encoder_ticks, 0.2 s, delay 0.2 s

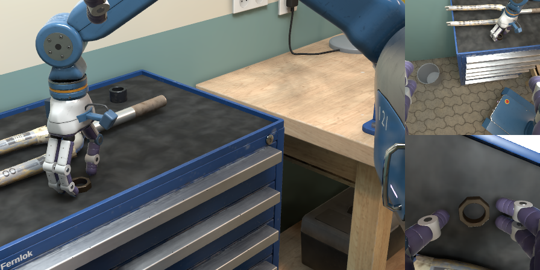R joints 134 -6 76 5 -57 -66, 629 -179 980, 0 0 -100, 38 92 0, 53, tips 0 -36 145, 12 34 146, -12 34 146. L joints 172 15 79 24 -72 26, 571 195 1336, 35 -58 -74, -83 -56 4, 126, tips 0 75 145, 12 -74 147, -12 -74 147. Torso joints 709. Camera 400 716 1474, 2 -91 -42, -100 -2 -2
3570,1978,2914,2107,1403,1299,53,0,-36,145,12,34,146,-12,34,146,4004,2215,2950,2321,1231,2346,126,0,75,145,12,-74,147,-12,-74,147,709

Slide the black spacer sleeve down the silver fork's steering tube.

3565,1979,2913,2106,1408,1299,53,0,-36,145,12,35,146,-12,35,146,4003,2215,2949,2321,1230,2346,126,0,75,145,12,-74,147,-12,-74,147,709
